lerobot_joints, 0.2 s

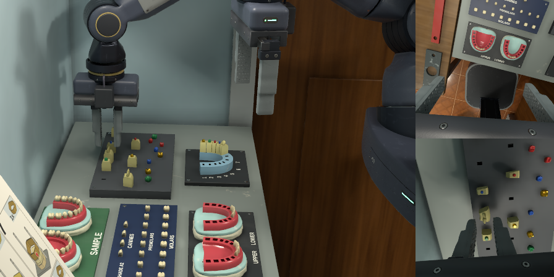R joints 1 60 -5 59 -18 61 105, 627 -240 62, 0 0 -100, -98 18 0, 23. L joints -29 26 -7 90 -16 73 29, 451 96 275, 0 0 -100, 0 -100 0, 110. Torso joints 519. Base. Camera 686 934 580, -19 -90 -40, -98 19 4
{"right_j1.pos": 1.2, "right_j2.pos": 59.9, "right_j3.pos": -5.0, "right_j4.pos": 59.1, "right_j5.pos": -17.9, "right_j6.pos": 61.0, "right_j7.pos": 105.2, "right_grip.pos": 21, "left_j1.pos": -29.3, "left_j2.pos": 25.5, "left_j3.pos": -7.1, "left_j4.pos": 90.4, "left_j5.pos": -16.2, "left_j6.pos": 72.9, "left_j7.pos": 28.7, "left_grip.pos": 100, "t1.pos": 519.0, "forward.pos": 0.0, "left.pos": 0.0, "turn_left.pos": 0.0}

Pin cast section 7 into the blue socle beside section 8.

{"right_j1.pos": 1.4, "right_j2.pos": 60.7, "right_j3.pos": -5.1, "right_j4.pos": 59.1, "right_j5.pos": -17.9, "right_j6.pos": 60.0, "right_j7.pos": 105.1, "right_grip.pos": 21, "left_j1.pos": -29.3, "left_j2.pos": 25.6, "left_j3.pos": -7.1, "left_j4.pos": 90.3, "left_j5.pos": -16.2, "left_j6.pos": 72.9, "left_j7.pos": 28.7, "left_grip.pos": 100, "t1.pos": 519.0, "forward.pos": -0.1, "left.pos": 0.0, "turn_left.pos": 0.0}
